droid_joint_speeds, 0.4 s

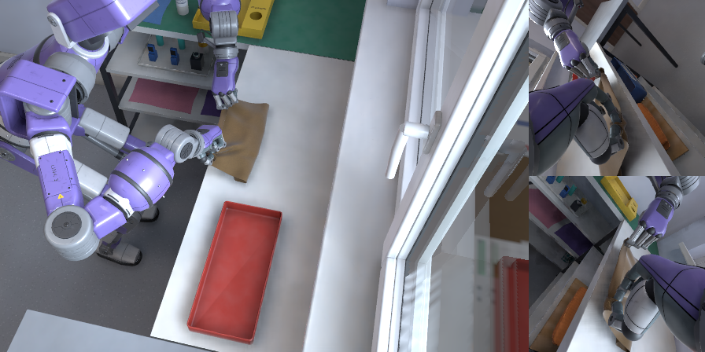R joints 114 62 -79 131 83 -50 -23, 447 -87 808, 29 3 -96, 6 100 5, 0, tips 17 37 106, 20 51 108, 7 45 63, -10 43 55. L joints 114 63 -78 131 88 -52 -30, 442 93 809, 29 -3 -96, 2 100 -2, 0, tips 16 -38 105, 21 -51 108, 6 -45 63, -10 -43 56. Torso joints 247. Camera 758 -858 1970, -12 53 -84, 97 23 1

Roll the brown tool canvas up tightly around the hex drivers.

[-0.04, 0.01, -0.02, 0.04, -0.08, 0.03, 0.03, 0.93, -0.004, -0.042, 0.017, -0.007, 0.056, 0.017, -0.002, -0.006, 0.025, 0.000, -0.004, 0.020, -0.03, 0.01, -0.02, 0.05, -0.09, 0.03, 0.05, 0.93, -0.002, 0.041, 0.013, -0.008, -0.052, 0.013, 0.000, 0.000, 0.018, 0.000, 0.008, 0.020, 0.000]
